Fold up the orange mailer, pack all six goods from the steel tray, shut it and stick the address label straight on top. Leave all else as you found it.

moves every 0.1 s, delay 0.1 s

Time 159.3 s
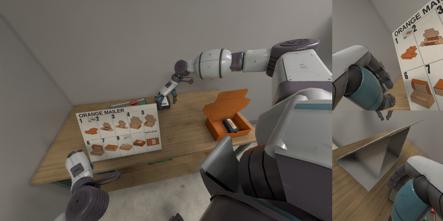C545 R499630398501600499411500455088t521504653i530612654m506612654e605537361 L406635302455579542558561446013t521458653i530425654m506425654e381623168 E458545

R441508520501490501500e433499530
R442516513501489500500e432504525
R441523506501488500500e430510521
R441527501501488500500e431515516
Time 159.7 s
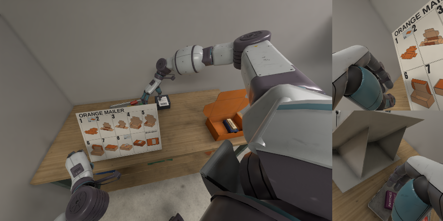C545 R473635406501600499420500441088t521504653i530612654m506612654e575539373 L406635302455579542558562446013t521458653i530425654m506425654e381623168 E458545

R440528499501488500500e434526510
R454522498501491500500e451526505
R479512499501496501500e478513501
Re497502500
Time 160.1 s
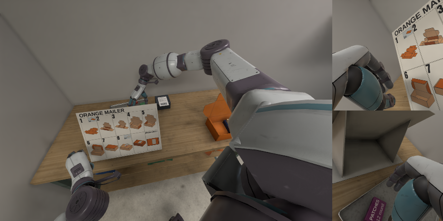C545 R452645406501600499430500429088t521504653i530612654m506612654e555548376 L407635302455579542558561446013t521458653i530425654m506425654e382623168 E458545

R503498500
hold
R500510500
R499525501
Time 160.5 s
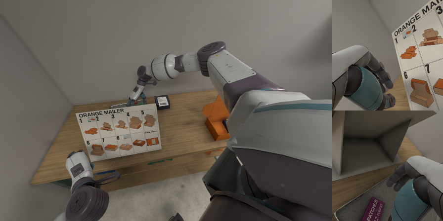C545 R451646407500600500429500429088t521504653i530612654m506612654e554549376 L406635302455579542557562446013t521458653i530425654m506425654e381623169 E458545

R501536500
R501533500e491516500
R501525501500500500500t500506500i500496500m500496500
R501521500t500510500i500492500m500493500
